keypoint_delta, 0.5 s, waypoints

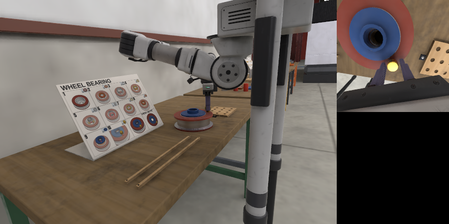R 179 238 948, 0 100 1, 15 -1 99, 37. Base. Camera 324, -2 25 97, 100 7 0

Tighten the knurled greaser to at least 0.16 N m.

R500499500504500536496501462 B500500500
